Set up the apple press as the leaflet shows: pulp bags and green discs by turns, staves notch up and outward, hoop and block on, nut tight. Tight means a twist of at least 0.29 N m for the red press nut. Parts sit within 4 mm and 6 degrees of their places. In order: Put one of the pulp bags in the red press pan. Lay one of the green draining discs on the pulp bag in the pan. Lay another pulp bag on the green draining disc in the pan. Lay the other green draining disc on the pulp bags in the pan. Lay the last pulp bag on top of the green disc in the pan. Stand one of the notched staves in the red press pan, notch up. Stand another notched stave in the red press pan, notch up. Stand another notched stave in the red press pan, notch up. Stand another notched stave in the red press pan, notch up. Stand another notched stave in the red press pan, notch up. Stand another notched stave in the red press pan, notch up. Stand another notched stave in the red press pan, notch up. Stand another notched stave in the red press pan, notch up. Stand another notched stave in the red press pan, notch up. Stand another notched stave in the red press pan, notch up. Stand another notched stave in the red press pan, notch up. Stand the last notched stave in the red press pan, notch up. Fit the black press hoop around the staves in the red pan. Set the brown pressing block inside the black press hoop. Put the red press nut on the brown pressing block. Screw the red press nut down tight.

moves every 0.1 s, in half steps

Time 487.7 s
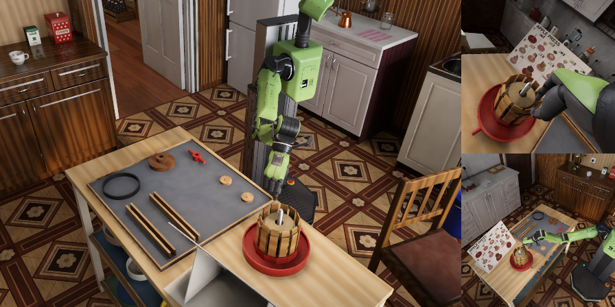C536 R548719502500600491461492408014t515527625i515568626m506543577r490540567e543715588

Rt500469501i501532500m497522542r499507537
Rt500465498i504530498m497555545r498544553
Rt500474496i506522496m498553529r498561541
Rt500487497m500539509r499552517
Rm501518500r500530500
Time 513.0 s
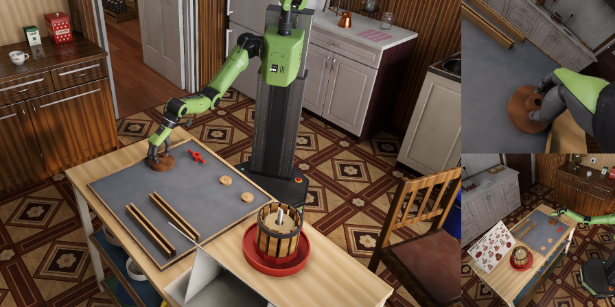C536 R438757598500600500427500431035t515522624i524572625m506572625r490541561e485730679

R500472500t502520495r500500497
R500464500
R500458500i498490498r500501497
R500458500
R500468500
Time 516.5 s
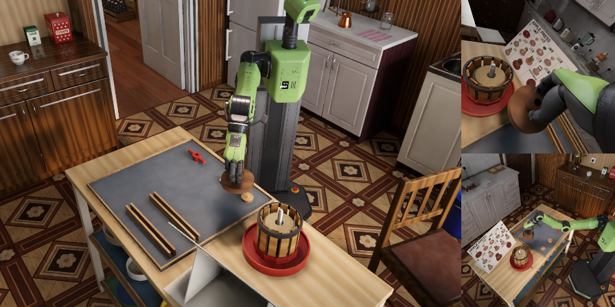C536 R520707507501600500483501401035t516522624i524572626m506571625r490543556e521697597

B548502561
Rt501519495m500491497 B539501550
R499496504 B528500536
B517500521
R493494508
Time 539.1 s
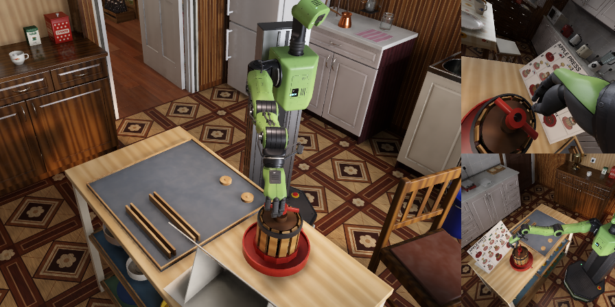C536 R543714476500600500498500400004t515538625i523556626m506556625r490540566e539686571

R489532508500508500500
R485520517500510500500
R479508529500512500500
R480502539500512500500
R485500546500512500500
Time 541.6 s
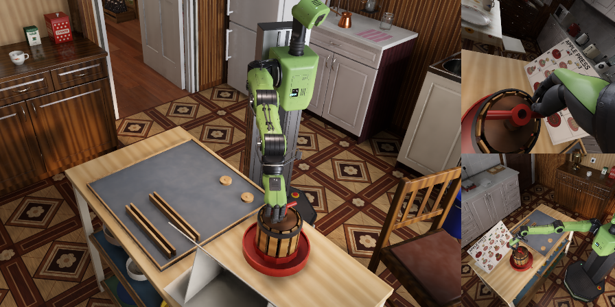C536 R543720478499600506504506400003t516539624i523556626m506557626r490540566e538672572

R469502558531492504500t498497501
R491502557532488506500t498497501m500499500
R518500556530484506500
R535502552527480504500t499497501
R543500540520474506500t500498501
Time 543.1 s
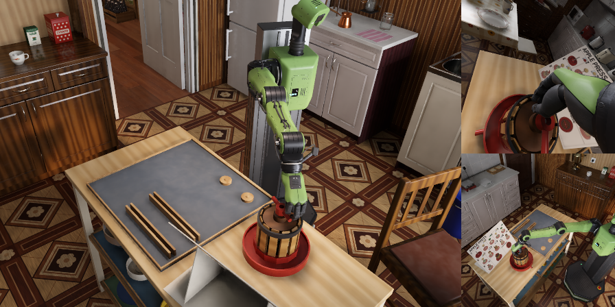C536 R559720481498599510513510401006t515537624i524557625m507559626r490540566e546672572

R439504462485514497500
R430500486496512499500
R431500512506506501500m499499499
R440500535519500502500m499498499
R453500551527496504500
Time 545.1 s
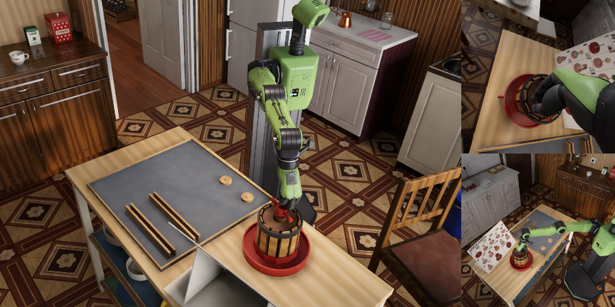C536 R555721496489593535522536409008t515537624i524557625m508563628r490540566e545669573

R536500456476510493500m499498499
R535502444470512492500m499496499
R518500441468512492500m499495498
R492498440468512492500m499495499
R467500441470514494500
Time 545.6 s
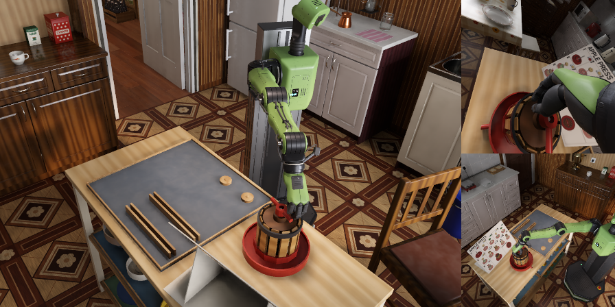C536 R560721482497599511514512402005t515537624i524557625m506558626r490540566e547672572

R444502455478516494500m500499500
R428502470487514497500
R422500498502510500500
R424500526515506503500
R442500545525498503500
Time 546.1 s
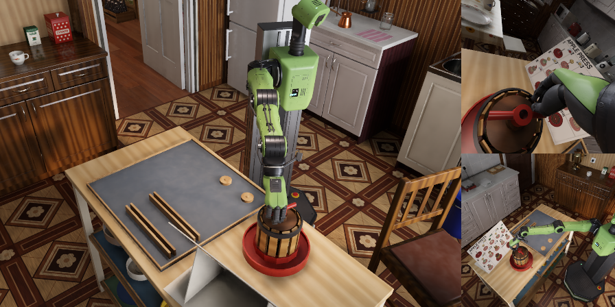C536 R543721478499600506503506400003t516539624i524557625m506556626r490540566e539673572

R469500556529492504500
R494500558532488506500
R513500554530484506500t499497501
R533502548526480507500
R546502544522476506500
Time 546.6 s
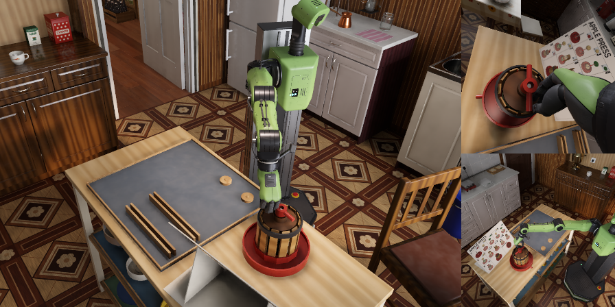C536 R541721492493595531514531406004t514537625i524557625m506556626r490540566e538671572

R556502531515474505500
R567502517507476505500t501500500i501503501
R573506497498492502500i501504501
R576512484493508495500m501510503
R564514464484514493500t500501499i500500501m502515506
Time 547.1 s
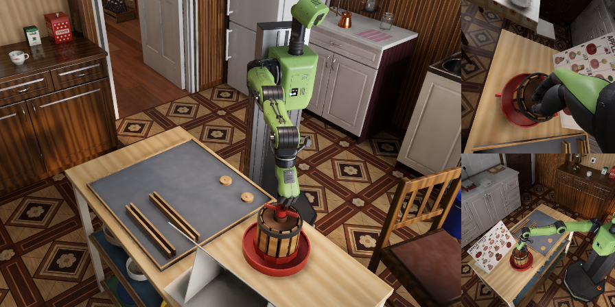C536 R555720495489594532522534409001t515536625i524557625m506547621r490540566e545671573

R543514450476514491500i500499500m502515506
R517502443469512490500m500503501
R497494446467512490500m499498499
R474496442468514492500m499496499
R454502444472516494500
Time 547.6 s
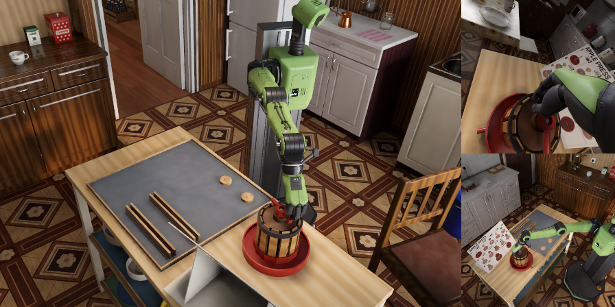C536 R560721482497599511514512402005t515537624i524556625m506558626r490540566e546672572

R437504460481514496500
R434500479491512498500
R452496496498508500500
R470500504502504502500
hold
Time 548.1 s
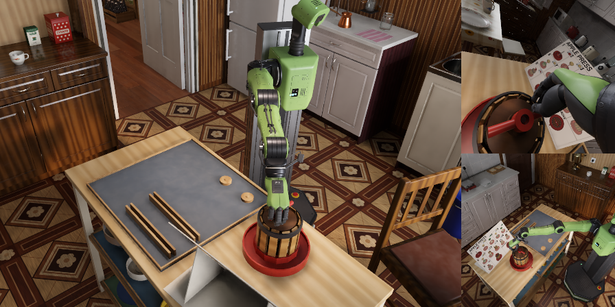C536 R546722475500600501504501400003t516538624i524556625m506556626r490540566e540674572

R494502501t499499501
hold
Rt498499501
hold
Rt498498500
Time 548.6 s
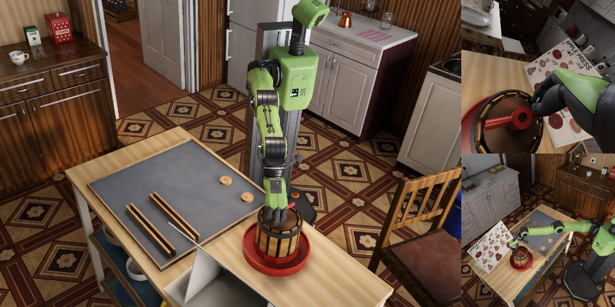C536 R545722475500600502503502400003t516539625i524556625m506556626r490540566e540674572

R498500502
R489500506504500501500t498497500
R478500513508500500500
R475500517510500500500
R478498521510500500500
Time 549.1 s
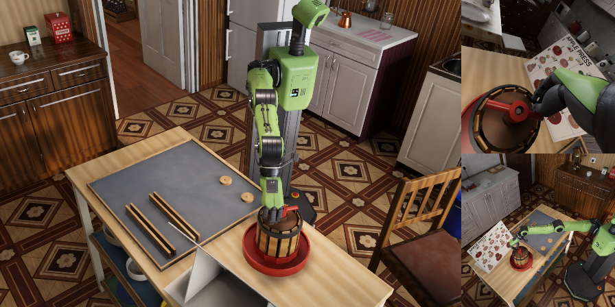C536 R542722477499600505503505400004t515538624i524556625m506556626r490540566e538673572

R482498522513500501500
R488498521513498501500t499497501
R492502520511496502500t500497501
R494498522511496502500
R497498523511496502500
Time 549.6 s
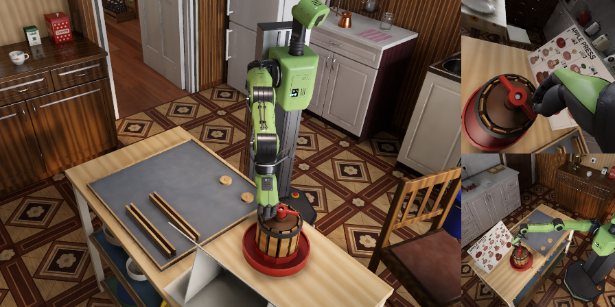C536 R538722483498599515505515401004t514537624i524556625m506556626r490540566e536671572

R498500521511496502500
R501500516509496502500
R503500514506498501500t501497501
R502500510504498501500
Rt502497501
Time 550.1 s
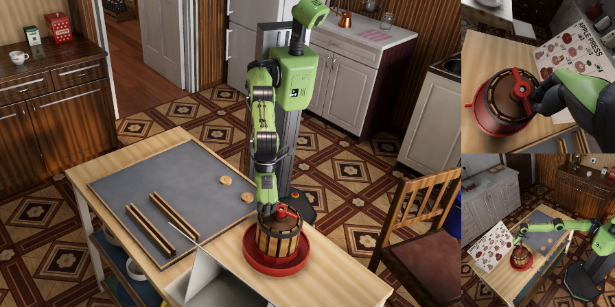C536 R538722487497597523507523403003t514538624i524556625m506556626r490540566e536671572

hold
Rt502496501
hold
Rt502495501
hold
R504498507504500499500
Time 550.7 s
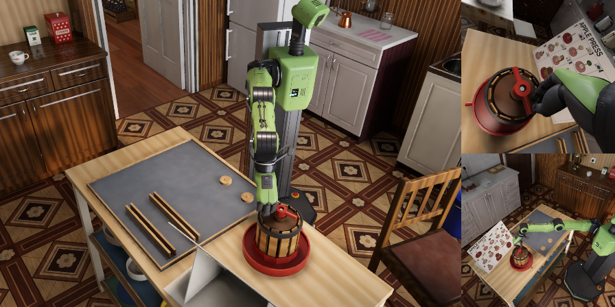C536 R538722487496597523508524403003t515538624i524556625m506556626r490540566e536671572

R507498513506496501500t502495501
R510498516509494502500
R510500518509494502500
R512502518508494500500
R514500518508494500500t503493502
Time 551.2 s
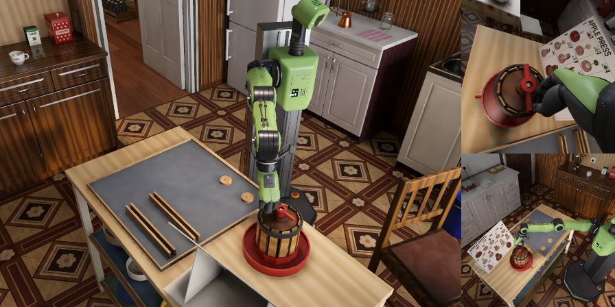C536 R540722491494595530512530406002t514540623i524556625m506556626r490540566e537671572

R513500516506496501500
R513500512504498501500t504492502
R510500508504498501500
Rt505491503
hold
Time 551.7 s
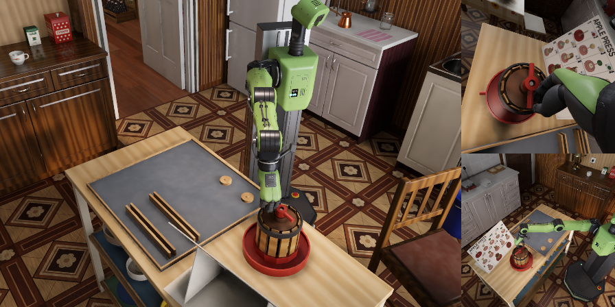C536 R540721493493594532514533407004t513538624i524558626m506556626r490540566e538671572

Rt506492502
Rt506492502i499498499
Ri499497499
R507502505500500500500t507491502
R504500497498502498500i500497499
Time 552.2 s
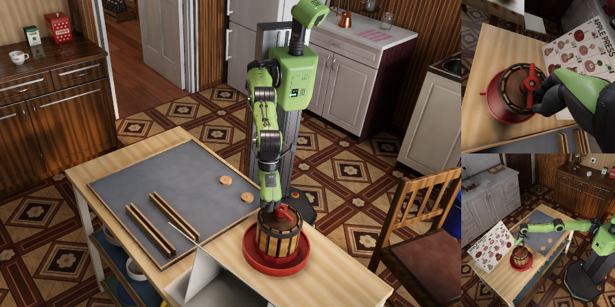C536 R540721493493594532514533406004t514538624i523557626m506556626r490540566e538671572

R498498490494506499500
R495496485489508498500t507493502
R494494481489508498500i501500500
R497486484491506498500t505499501i500501501
R498478492496506499500t502502500
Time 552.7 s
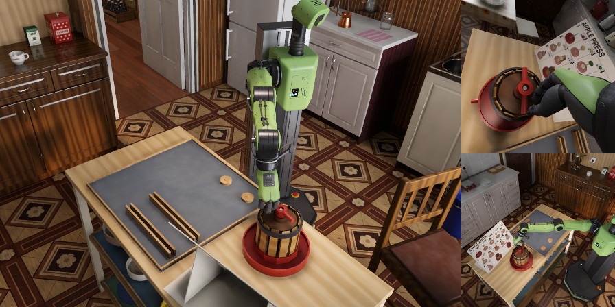C536 R539720489496597526509526404011t520530626i524556625m506556626r490540566e537671572

R499468496t498504499i500501500
R500466500498502500500t495506498e502512498
R502468502t495505498e502522500
R503476505498502500500t497499499i500504500m500504500
R508454509t499489500i500512501m500512500
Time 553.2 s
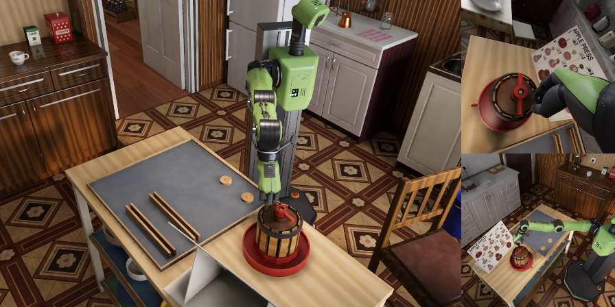C536 R539711489496597524506524403008t515535624i524558625m506558625r490540566e537674572

R514440519500500500500t499481500i500520500m500520500
R526432535502498502500t500476500i500524500m500524500
R532438546504496501500
R530456547505496503500
R523470540504498501500
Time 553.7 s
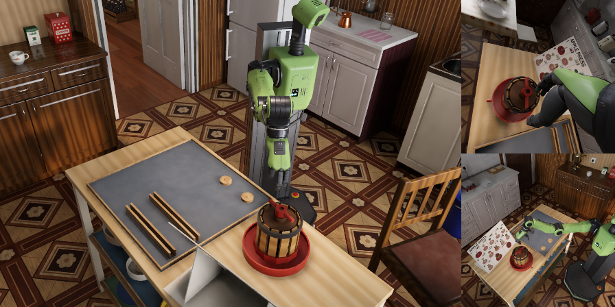C536 R546697498494597525508525404060t515510625i524584625m506584626r490540566e541680571

R514484530t500499500
R508488519
R504496509502498500500
R502498502
hold
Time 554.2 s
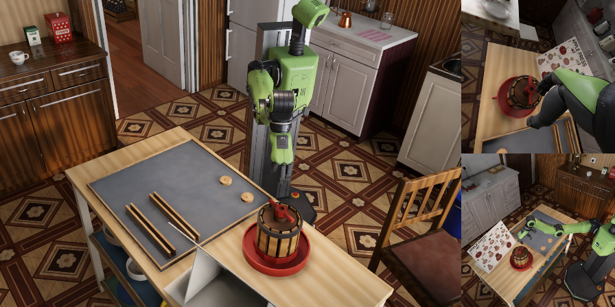C536 R547694502494596526509527404061t515509625i524584625m506585626r490540566e542683571

hold
hold
hold
hold
hold
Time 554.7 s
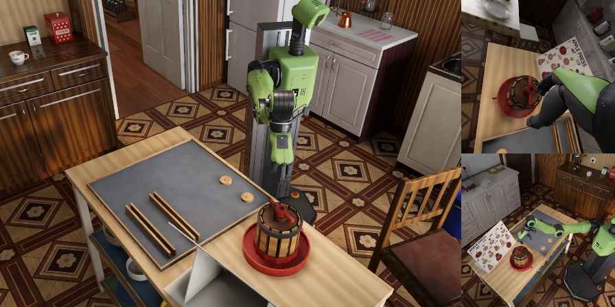C536 R547694502494596526509527404061t515509625i524584625m506585626r490540566e542683571

hold
hold
hold
hold
hold
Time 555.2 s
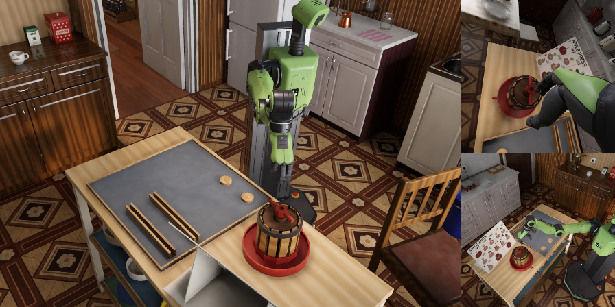C536 R547694502494596526509527404061t515509625i524584625m506585626r490540566e542683571

done
